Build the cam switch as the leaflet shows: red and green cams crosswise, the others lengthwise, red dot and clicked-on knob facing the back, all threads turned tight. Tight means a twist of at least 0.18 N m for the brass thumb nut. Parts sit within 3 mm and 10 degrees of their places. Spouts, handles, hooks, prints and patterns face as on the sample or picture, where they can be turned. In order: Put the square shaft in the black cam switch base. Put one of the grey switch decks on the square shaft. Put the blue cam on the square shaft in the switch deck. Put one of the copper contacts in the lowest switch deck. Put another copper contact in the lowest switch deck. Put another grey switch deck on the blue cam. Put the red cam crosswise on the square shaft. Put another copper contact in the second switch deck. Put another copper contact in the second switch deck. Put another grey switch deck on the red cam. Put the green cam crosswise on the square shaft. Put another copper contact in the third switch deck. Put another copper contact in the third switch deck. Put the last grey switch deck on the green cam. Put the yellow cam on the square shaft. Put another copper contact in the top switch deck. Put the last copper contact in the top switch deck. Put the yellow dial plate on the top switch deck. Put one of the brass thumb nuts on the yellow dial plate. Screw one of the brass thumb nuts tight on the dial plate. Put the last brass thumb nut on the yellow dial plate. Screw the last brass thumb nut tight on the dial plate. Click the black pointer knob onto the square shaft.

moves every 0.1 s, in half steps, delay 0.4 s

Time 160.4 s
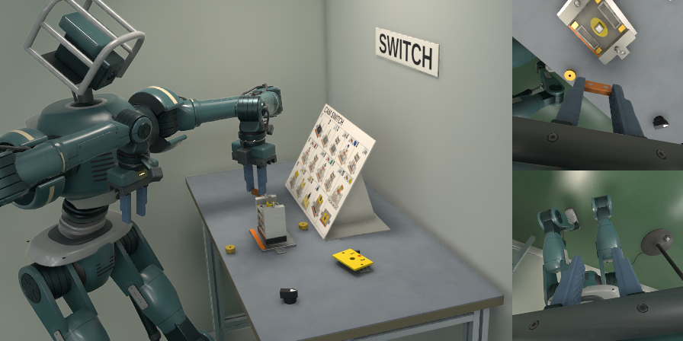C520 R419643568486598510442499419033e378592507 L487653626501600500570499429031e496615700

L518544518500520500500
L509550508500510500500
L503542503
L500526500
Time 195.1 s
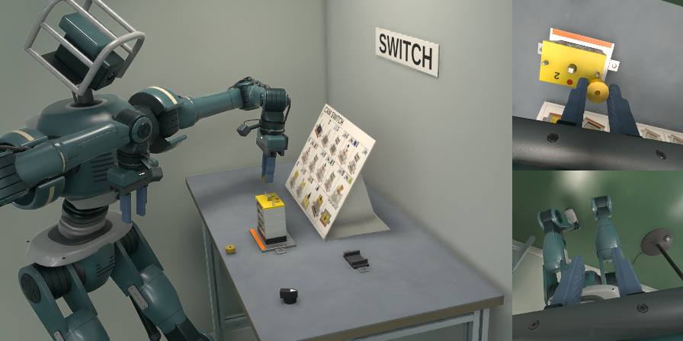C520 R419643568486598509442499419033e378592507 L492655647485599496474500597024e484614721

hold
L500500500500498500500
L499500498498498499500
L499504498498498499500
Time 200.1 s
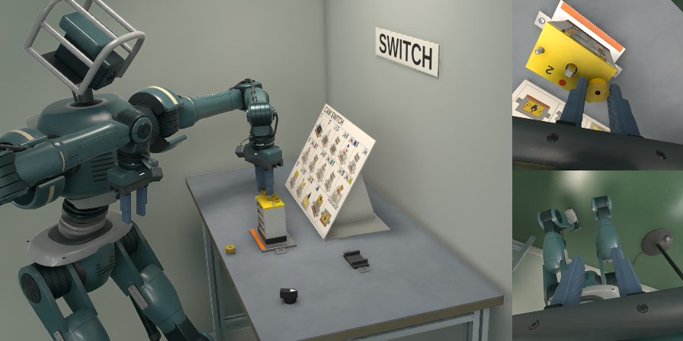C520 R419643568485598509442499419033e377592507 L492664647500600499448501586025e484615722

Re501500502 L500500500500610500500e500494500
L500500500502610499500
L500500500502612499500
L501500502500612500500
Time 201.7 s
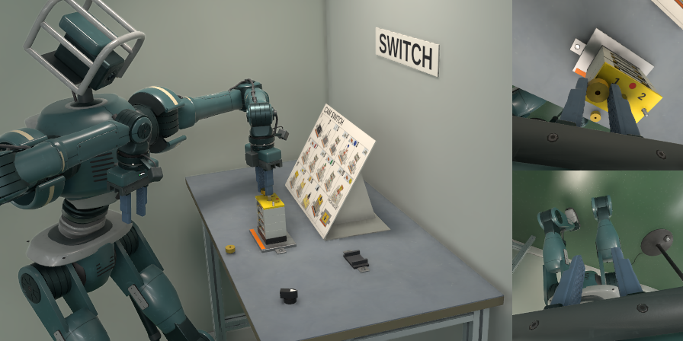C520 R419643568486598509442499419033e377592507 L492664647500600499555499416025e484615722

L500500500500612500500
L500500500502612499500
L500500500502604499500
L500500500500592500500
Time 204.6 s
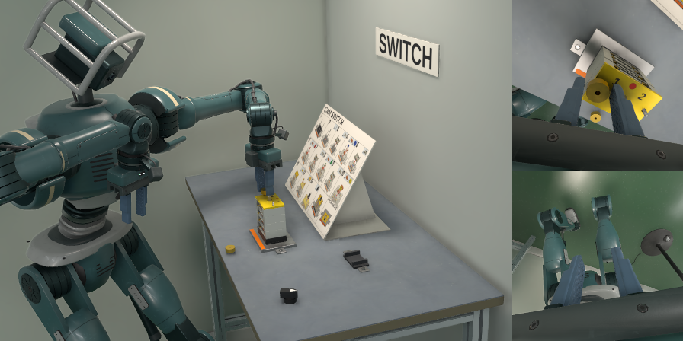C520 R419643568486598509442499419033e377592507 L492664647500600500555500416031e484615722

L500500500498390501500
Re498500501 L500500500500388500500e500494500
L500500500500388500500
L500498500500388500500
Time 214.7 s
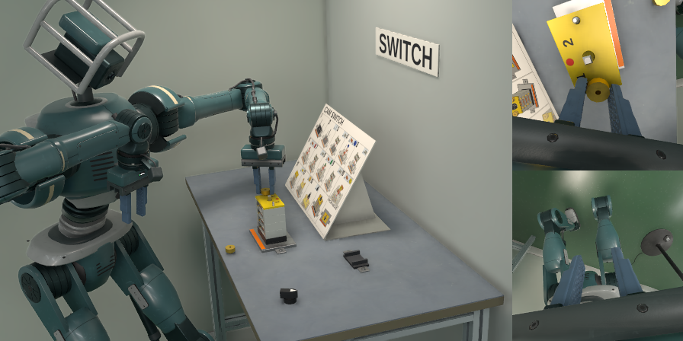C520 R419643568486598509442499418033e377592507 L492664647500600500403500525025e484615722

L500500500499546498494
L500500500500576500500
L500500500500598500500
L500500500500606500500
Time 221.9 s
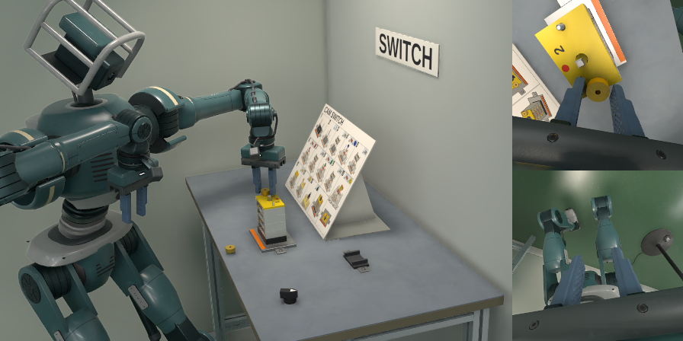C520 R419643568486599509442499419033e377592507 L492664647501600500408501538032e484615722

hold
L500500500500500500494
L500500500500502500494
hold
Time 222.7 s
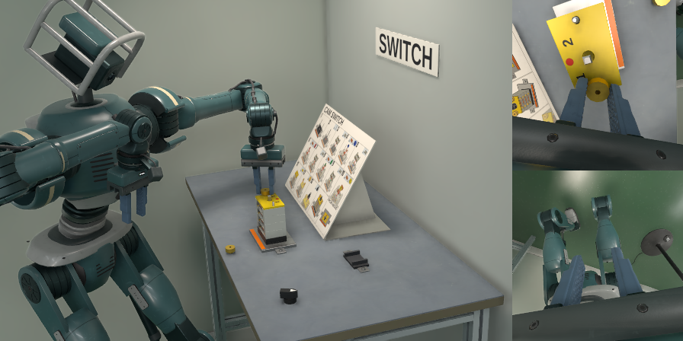C520 R419643568486598509442499419033e377592507 L492664647500600499403501525026e484615722

L500500500500588500500
L500500500500602500500
L500500500500610500500
L500500500500612500500
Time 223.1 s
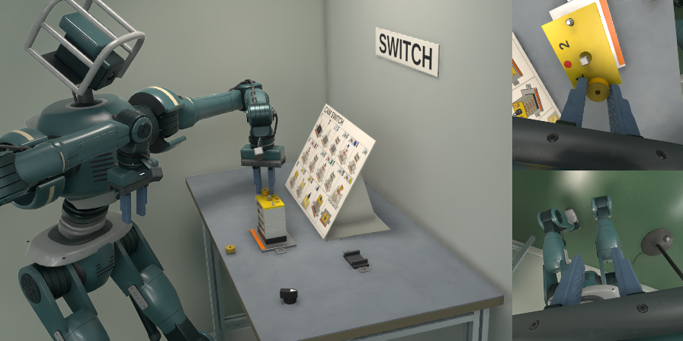C520 R419643568486598509442499419033e377592507 L492664647500600499408501538025e484615722

L500500500500612500500
L500500500500612500500
L500500500500610500500
L500500500499612498500e501496502
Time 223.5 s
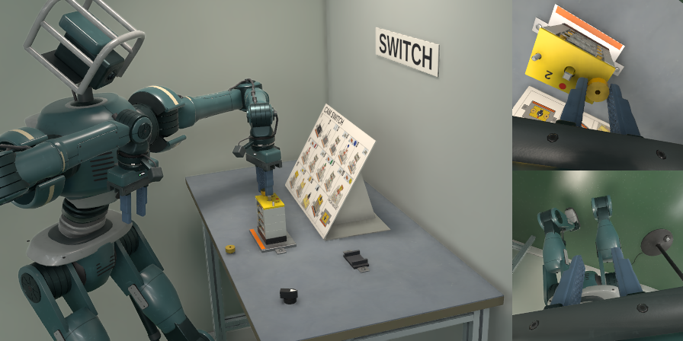C520 R419643568486598509442499419033e378592507 L492664647500600499457501590025e484615722

L500500500499612498500
L500500500502612499500
L501500502502612499500
L501500502500610500500
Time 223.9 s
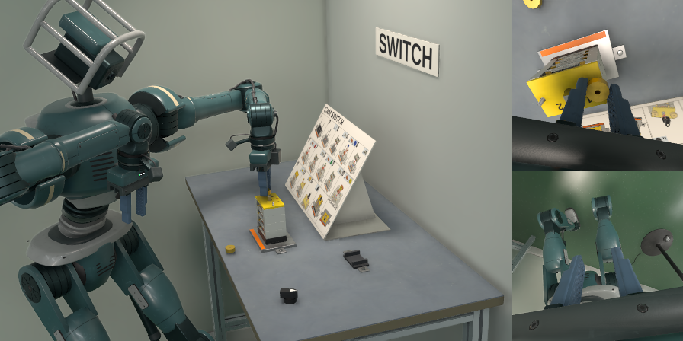C520 R419643568486598509442499419033e378592507 L492664647500600499535501594025e484616722

L501500502500612500500
L501500502500610500500
Re498500501 L501500502501612498500e500494500
L501500502501612498500
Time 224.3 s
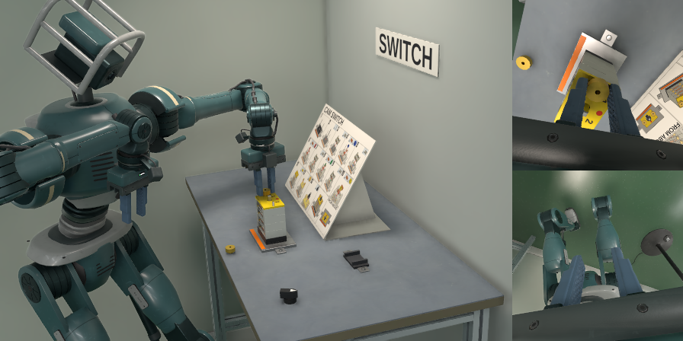C520 R419643568486598509442499419033e378592507 L492664647500600499592500540025e484615722

L501500502500612500500
L501500502500612500500
L501500502500612500500
L500500500499612498504
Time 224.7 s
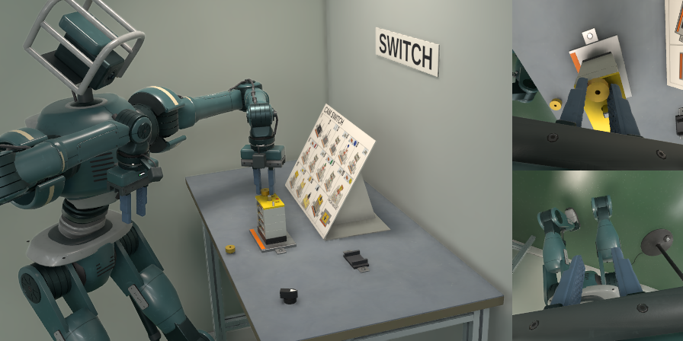C520 R419643568486599509442499419033e377592507 L492664647500600499593499462025e484615722

L498500501499612498500
L498500501502612499500
L498500501502612499500e504496499
L498500501500614500500
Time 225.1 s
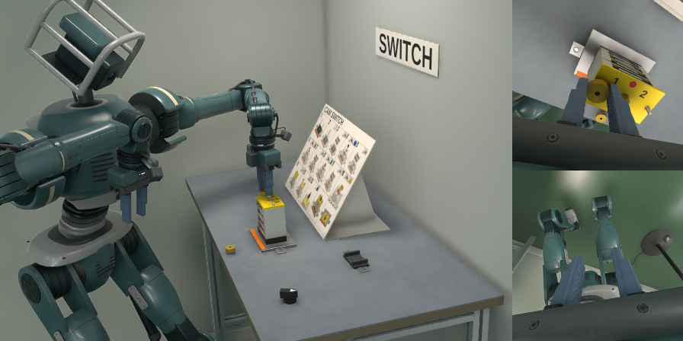C520 R419643568486598509442499419033e377592507 L492664647500600499537499407024e483615722

L500500500500614500500
L500500500500612500504
L500500500500600500500
L501500502500582500500
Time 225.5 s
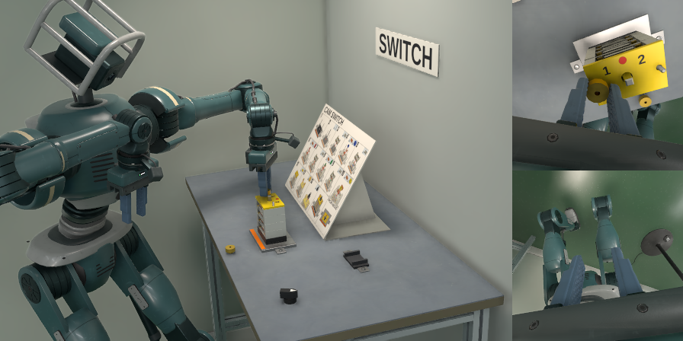C520 R419643568486598509442499419033e377592507 L492664647500600499461500408025e484616722

L500500500500548500504
L500500500500520500504
hold
hold
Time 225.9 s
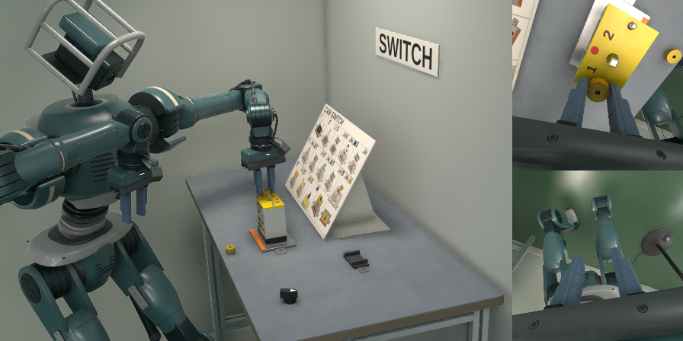C520 R419643568486598509442499418033e377592507 L492664647500600499409500459025e484616722

hold
hold
L500500500500502500510
L500500500500502500506
hold
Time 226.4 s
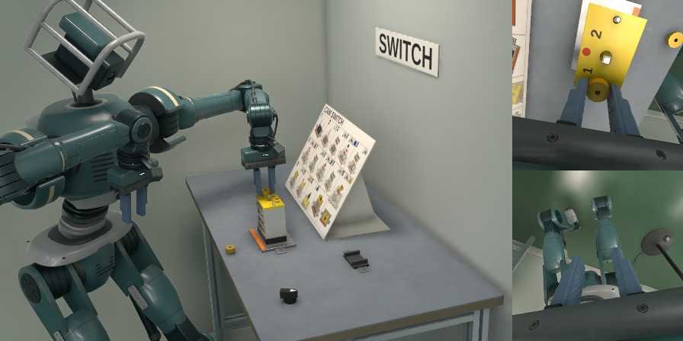C520 R419643568486598509442499419033e377592507 L492664647500600499404500472025e484616722

hold
L500500500500482500500
L500500500500452500500
L500500500500424500500e501494502
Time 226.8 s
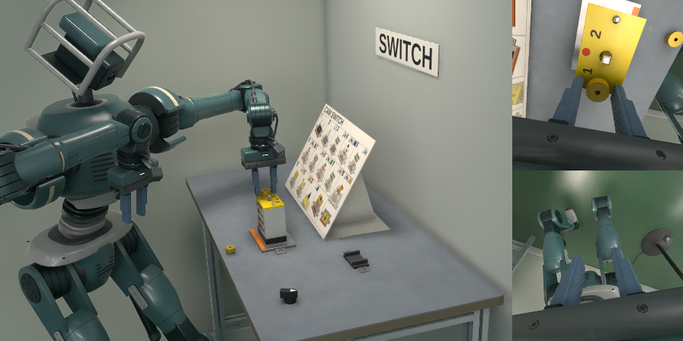C520 R419643568486598509442499419033e377592507 L492664647500600499404500473031e484616722

L500500500500404500500
L500500500500394500500
L500500500500390500500
L502500499500388500500
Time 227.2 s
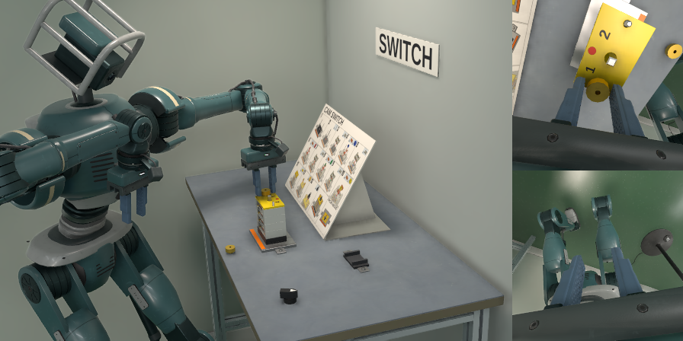C520 R419643568486599509442499419033e377592507 L492664647500600499412500453031e484616722

L500500500500388500500
L500500500500388500500
L500500500500388500500
Re498500501 L500500500500390500500e500494500
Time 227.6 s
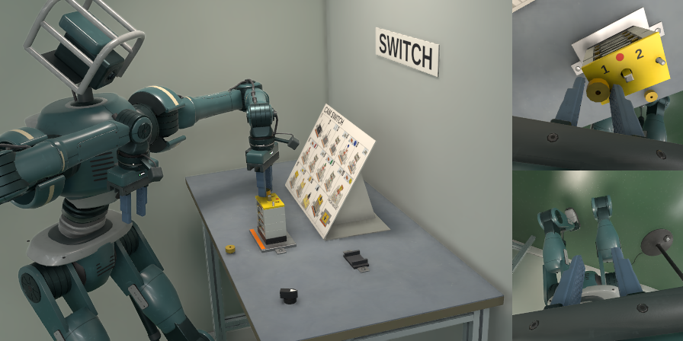C520 R419643568486598509442499418033e377592507 L492664647500600499469499405031e484615722

L500500500500390500500
L500498500500388500500
L500500500500388500500
L500502500500388500500
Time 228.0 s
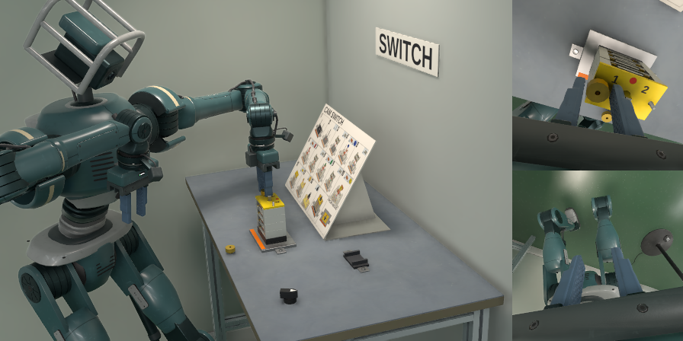C520 R419643568486598509442499419033e377592507 L492664647500600499546499411031e484616722

L500500500498388501500
L500500500498390501500
L500500500500388500500e501496502
Re502506499 L500500500500388500500
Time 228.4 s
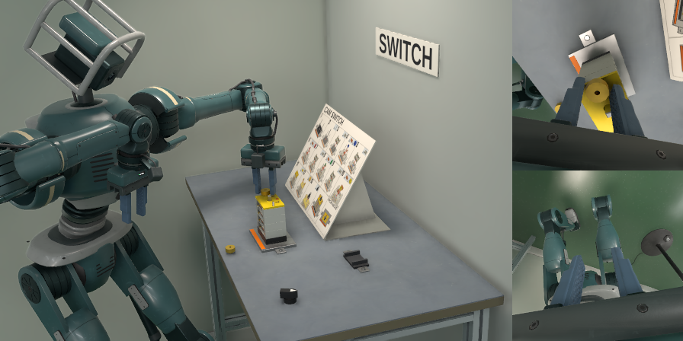C520 R419643568486599509442499419033e377591507 L492664647501600500593499462031e484615722

L500500500500390500500e502498499
L500500500498390501500
L500498500498388501500
L500500500500388500500
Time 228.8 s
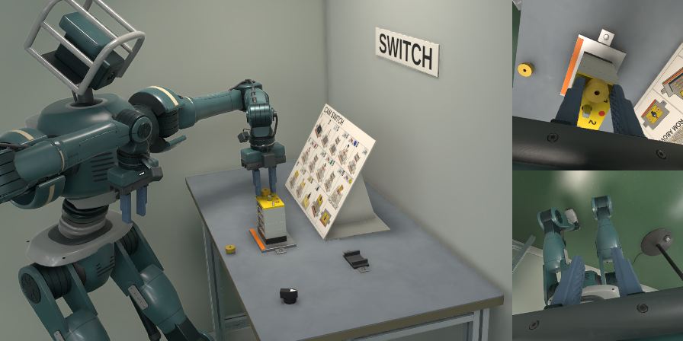C520 R419642568486599509442499419033e377591507 L492664647501600500587500550031e484615722

L500500500501388502500
L500500500498388501500e501496502
L500500500498388501500
L500500500500388500500
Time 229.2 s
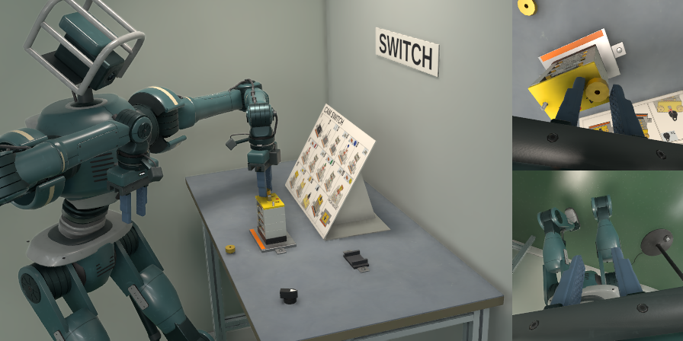C520 R419643568486598509442499419033e377592507 L492664647501600499525501597031e483615722

L500502500500390500500
L500500500500396500500
L500500500500408500500
L500500500500434500500
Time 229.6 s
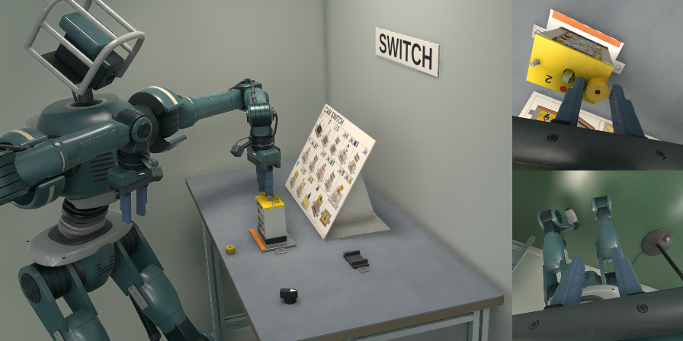C520 R419643568486599509442499419033e377592507 L492664647500600499448501586031e483615722

L500500500500468500500
hold
hold
L500500500500500500469
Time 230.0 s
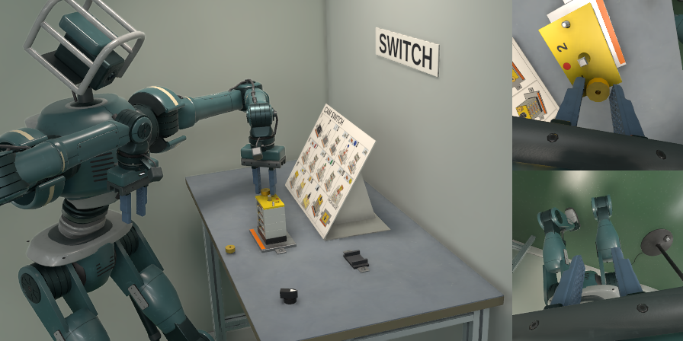C520 R419643568486598509442499418033e377592507 L492664647500600500408501538031e484615722

hold
hold
hold
L500500500500518500500
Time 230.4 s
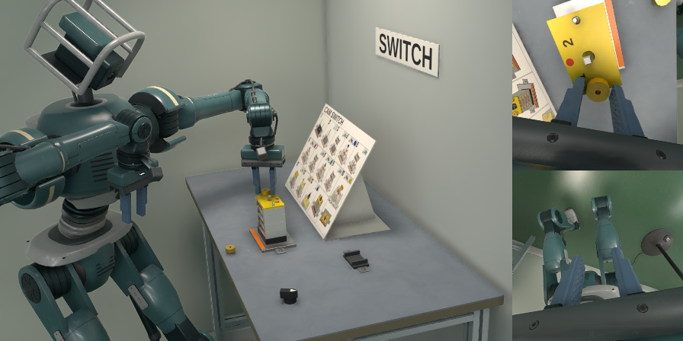C520 R419643568486598509442499419033e377592507 L492664647500600500403501525031e484616722

L500500500500548500500e501494502
L500500500500578500500
L500500500500602500500
L500500500500614500500
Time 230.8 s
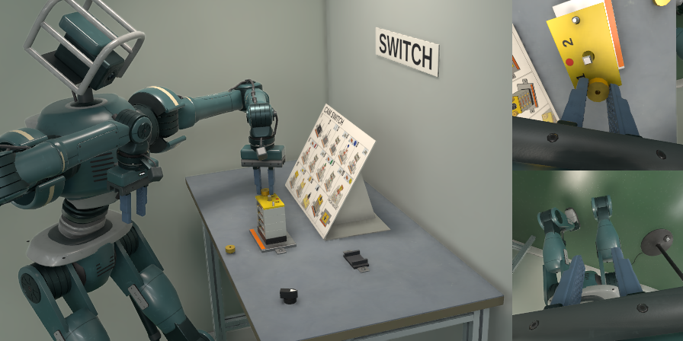C520 R419643568486598509442499419033e377592507 L492664647500600500403500524024e484616722

L500500500500618500500
L500500500500616500500
L500500500500616500500
L500500500500616500500
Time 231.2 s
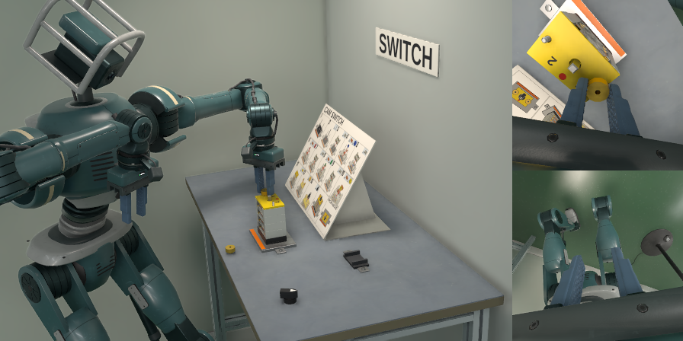C520 R419643568486599509442499418033e378592507 L492664647500600499432501574026e484615722

Re498500501 L498500501500616500500e500494500
L498500501500618500500
L500500500499616498500
L500500500500614500500
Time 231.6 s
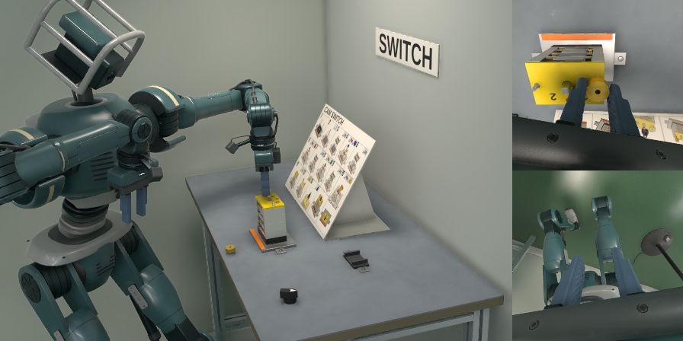C520 R419643568486598509442499419033e378592507 L492664647500600499507501600026e484616722

L500500500502614499500
L500500500500614500500
L500500500500616500500
L500500500500614500500
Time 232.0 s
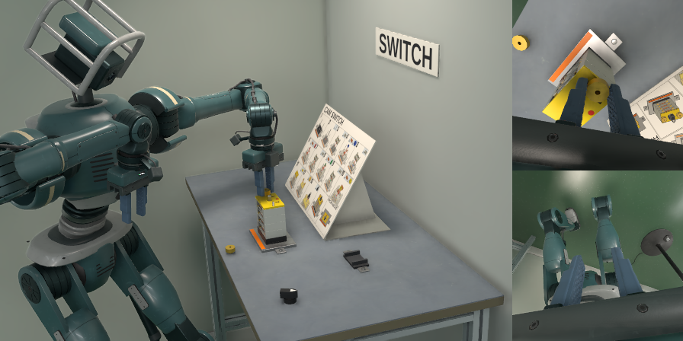C520 R419643568486598509442499419033e377592507 L492664647501600499578500562026e484615722

L500500500499614498500e501496502
L500500500499614498500
L500500500500616500500
L500500500502616499500
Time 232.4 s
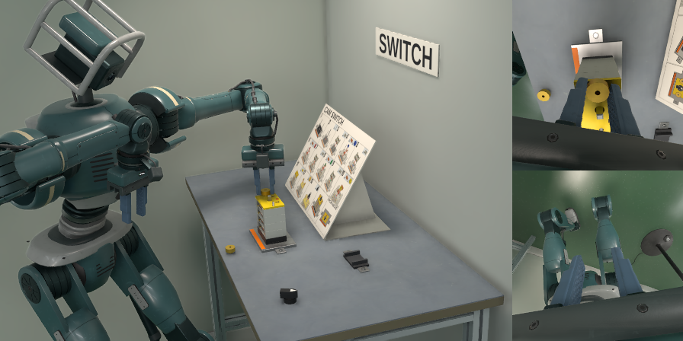C520 R419643568486599509442499419033e377592507 L492664647500600499599500486026e484616722

L500502500500618500500
L500502500500616500500
L500500500500614500500e501496502
L500500500499608498500
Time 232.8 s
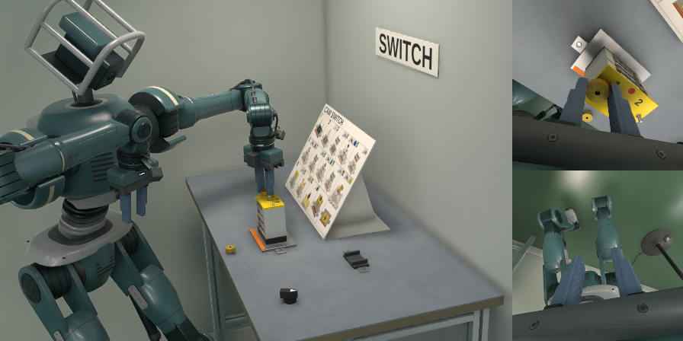C520 R419643568486598509442499419033e377592507 L492664647500600499558499418026e484615722

L500500500499596498500
L500500500500568500500
L500500500500534500500
hold
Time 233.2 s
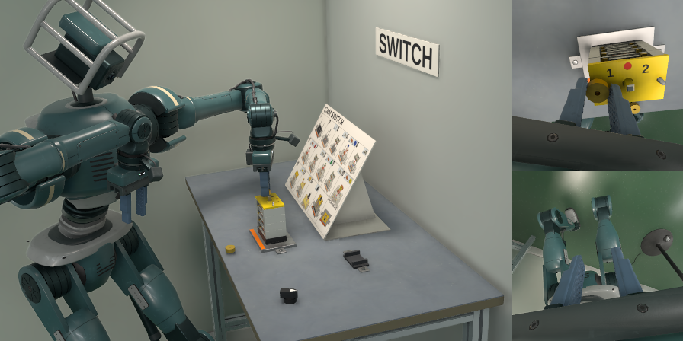C520 R419643568486598509442499418033e377592507 L492664647500600500481500402026e484616722

hold
L500500500500514500500
L500500500500526500500
L500500500500534500500
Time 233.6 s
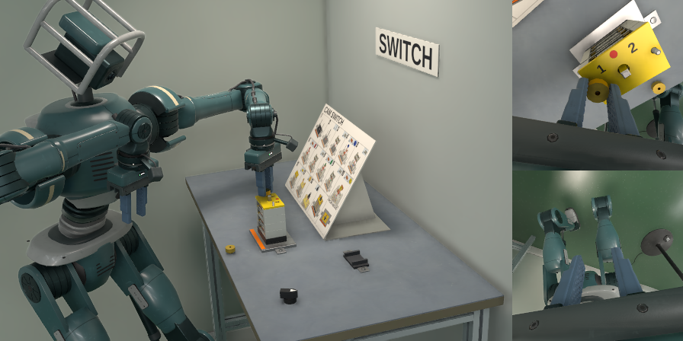C520 R419643568486598509442499418033e377592507 L492664647500600499444500417024e484615722

L500500500500536500500
L501500502500526500500
hold
hold
